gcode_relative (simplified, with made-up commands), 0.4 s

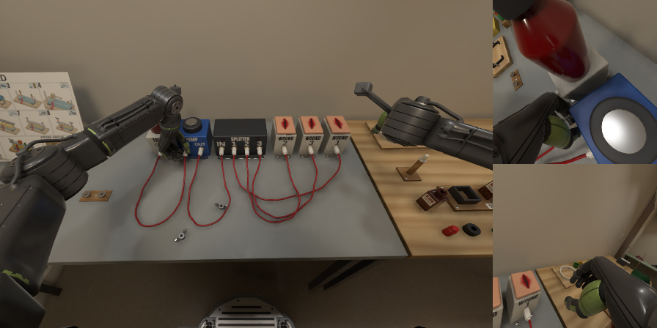R 535 -365 220, 45 -9 -89, 56 -75 36, 25, tips 15 27 125, 21 67 125, 4 66 125, -12 67 122, -28 69 109. L 599 218 49, 5 -44 -90, -2 -90 44, 8, tips 14 -38 124, 20 -61 126, 4 -61 126, -13 -55 122, -28 -55 109. Base. Head 0 50. Camera 98 -1 575, 64 0 -77, 0 -100 0

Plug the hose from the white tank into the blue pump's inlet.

T1 G91 G1 X-1.2 Y0.0 Z0.6 A0.0 B0.0 C0.0 S24.6
T2 G91 G1 X9.1 Y-2.1 Z1.1 A-0.6 B1.4 C3.0 S0.0
